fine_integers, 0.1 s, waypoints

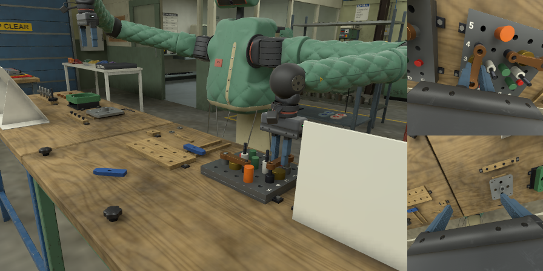R 737 -229 362, 0 0 -100, 0 -100 0, 110. L 580 665 80, 1 0 -100, 5 -100 0, 19. Base. Camera 1212 1095 382, -61 -73 -31, -77 64 1
73666,-22855,36233,31392,0,-28,11000,57988,66510,8032,31391,829,95,1935,0,0,0

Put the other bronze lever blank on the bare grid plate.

73618,-22827,36301,31404,0,-12,11000,57950,66537,7443,31389,824,99,0,0,-18,-4
